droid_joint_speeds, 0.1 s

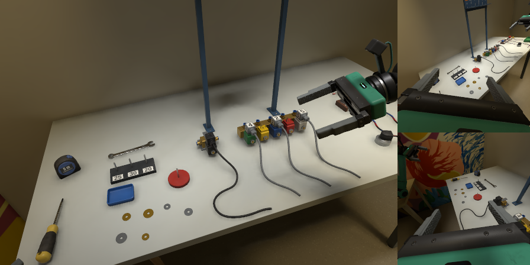R joints 41 36 -14 110 -88 75 -28, 600 -167 289, 31 87 -38, 95 -32 3, 110. L joints 15 39 38 118 92 -83 133, 516 445 326, 76 -62 -21, -65 -66 -37, 110. Torso joints 547. Camera 236 199 639, 75 -22 -63, -35 -93 -9

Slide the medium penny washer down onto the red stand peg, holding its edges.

[0.25, -0.39, -0.46, -0.16, -0.54, 0.07, 0.17, 0.00, 0.01, 0.01, 0.00, 0.00, 0.00, 0.00, 0.01, 0.00, -0.006]
